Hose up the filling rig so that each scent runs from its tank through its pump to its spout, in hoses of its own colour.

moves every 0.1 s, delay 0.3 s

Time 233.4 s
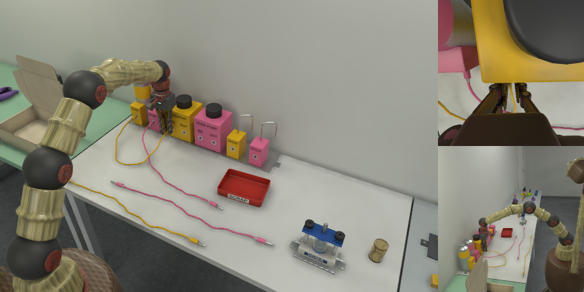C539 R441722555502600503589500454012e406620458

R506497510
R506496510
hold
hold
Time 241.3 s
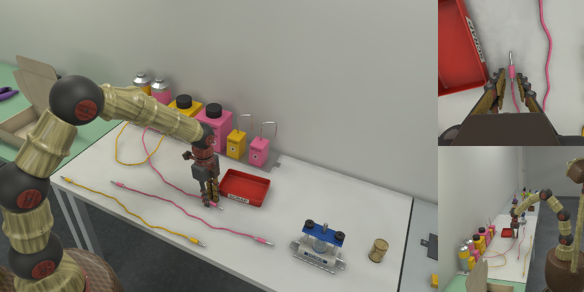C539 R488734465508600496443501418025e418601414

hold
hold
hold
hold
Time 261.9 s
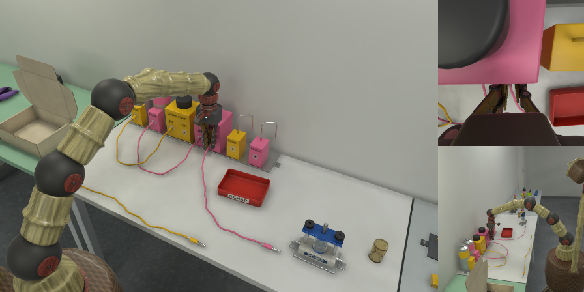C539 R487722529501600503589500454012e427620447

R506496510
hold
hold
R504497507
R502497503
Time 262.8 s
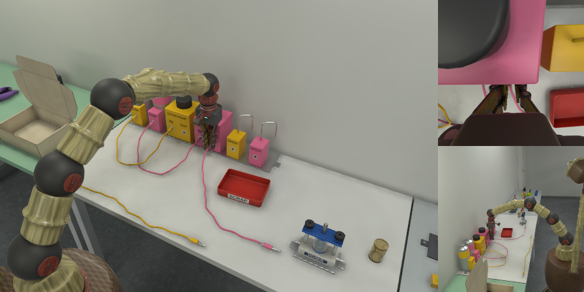C539 R487723529502600504589500454011e427619446

R499498497
hold
hold
R499498499
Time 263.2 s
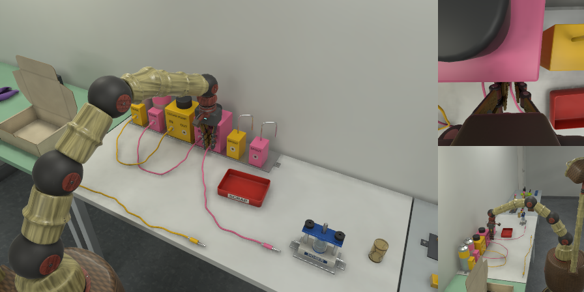C539 R487723529503600506589500454011e425617444

hold
R499497498
R498488492501501499500
R497479484502503498500
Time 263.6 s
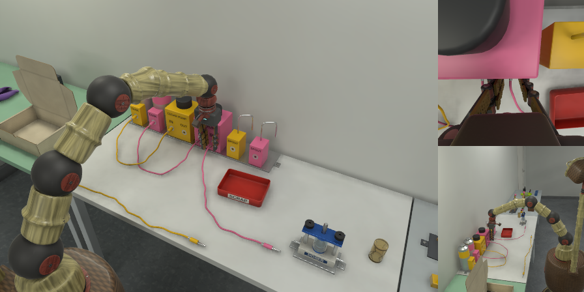C539 R487723528504600507589500454033e425616444

R500474474505506495500
R504476469508508492500
R508481469510510491500
R510486471511511491500
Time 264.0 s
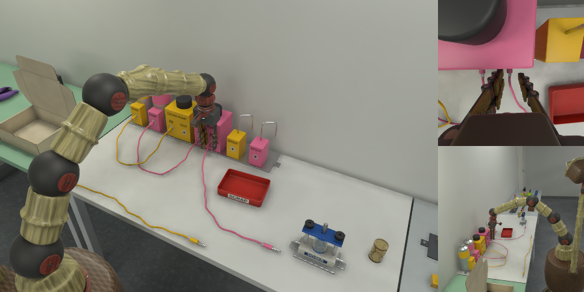C539 R486719525505600508588499452033e422612440

R512491472512511491500
R513492473512511492500
R514493471512512493500
R515494469511513493500
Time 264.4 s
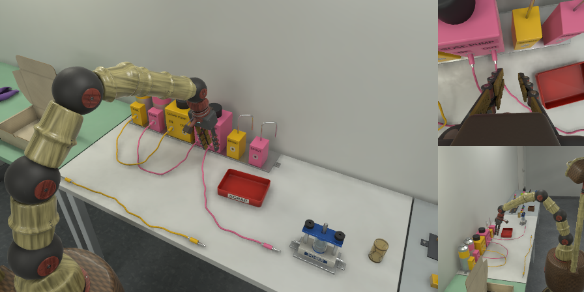C539 R489711512520596521580496440033e414601424

R516494466511514494500
R517494463511514496500
R518495460510515498500
R520496458509516499500
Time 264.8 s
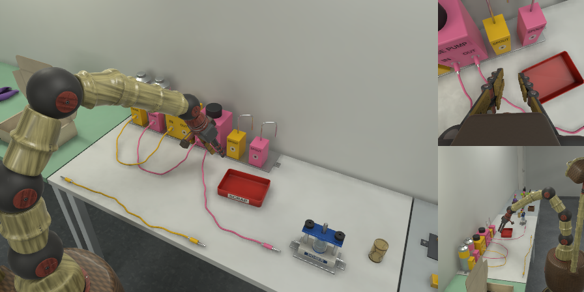C539 R495708502533589532570500428033e407595412

R521497456507517501500
R521498455506517502500
R521498454506518503500
R521499454505518504500
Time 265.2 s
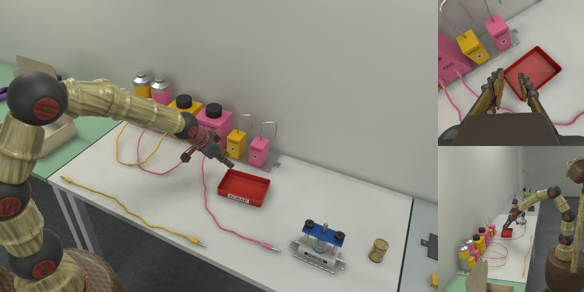C539 R504707483546580537550511414033e403593402

R521499454503517506500
R520501455502517508500
R519501458501516509500
R518501460500516510500
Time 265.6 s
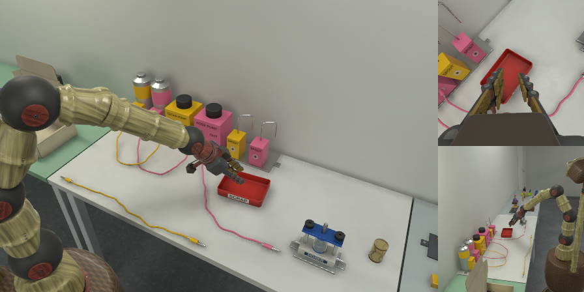C539 R513706464552579532525521406033e403592397

R516502463499515512500
R514502466498514513500
R513503469497513513500
R511503471496512514500
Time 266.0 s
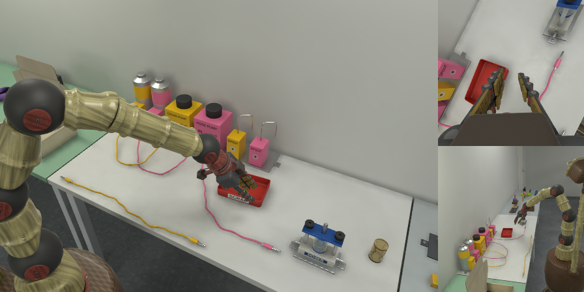C539 R520707448548584524502526403033e407592395

R510504473495511514500
R510504474494511514500
R509506476494511513500
R509508477494510511500
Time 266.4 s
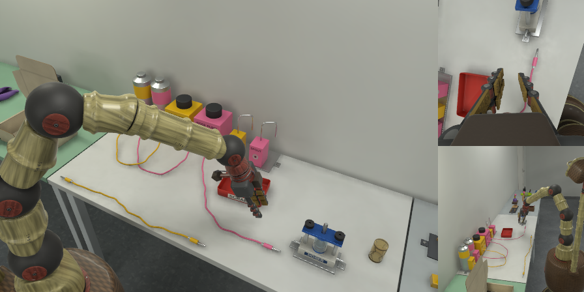C539 R527709434534593513478521405033e417595395

R506511482495508509500
R504512487497506506500
R501508493498503503500
hold
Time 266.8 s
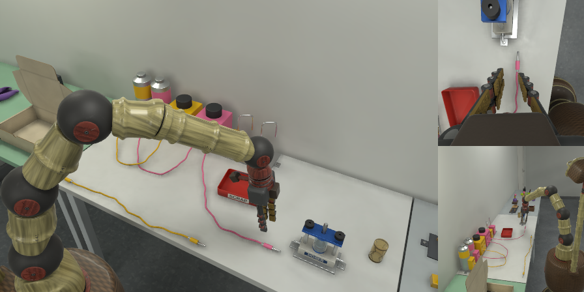C539 R532712423516599501459507409033e430600396

hold
hold
hold
hold
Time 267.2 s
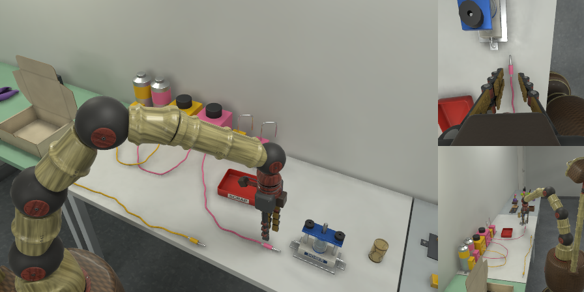C539 R534717418507600496453500412033e436603396

R498498500
hold
hold
hold
R496507501500501500500
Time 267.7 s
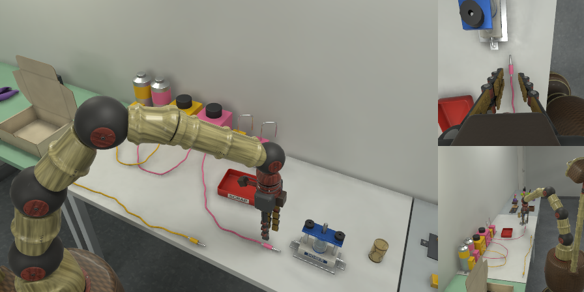C539 R533717418508600496453500412033e435603397

R494517502
R494525502500501500500
R495526502
R496524501
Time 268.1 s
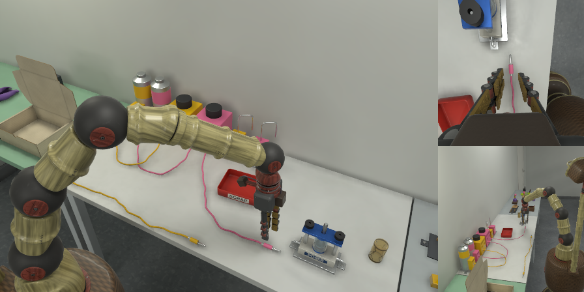C539 R533717418508600496453500412033e436603397

R498519500
R499513499
R499509499
R498504500
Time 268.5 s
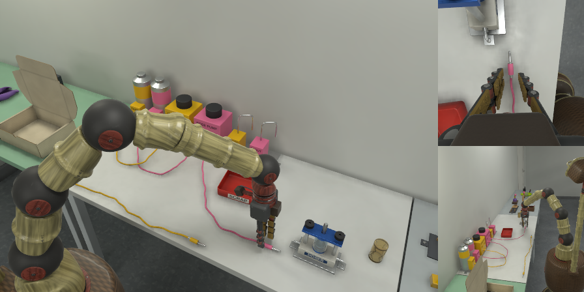C539 R531730419507600496451500413033e439606398

R498502499500501500467
hold
hold
hold
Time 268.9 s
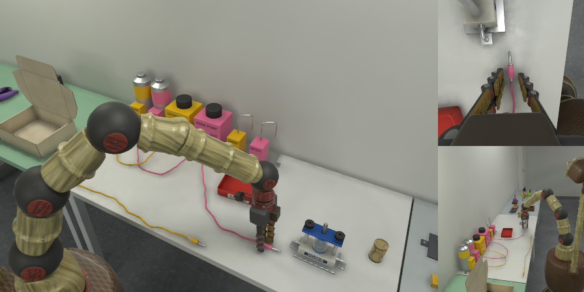C539 R531734419508600496451500413033e440608398

hold
hold
Re504498502
hold
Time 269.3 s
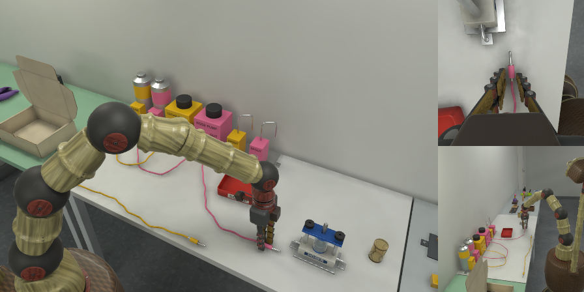C539 R531734420508600497451501413020e440608398

hold
hold
hold
hold
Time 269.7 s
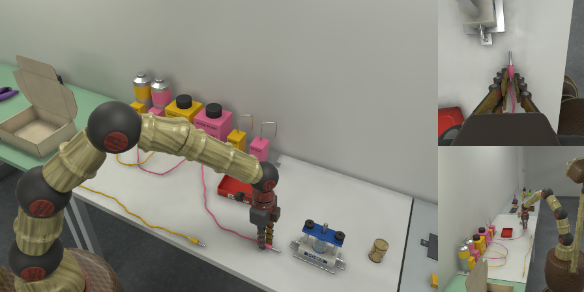C539 R531734419508600497451501413012e441607398

R498490499
R498478500500499500500
R498463501500499498500
R496455501501498497500
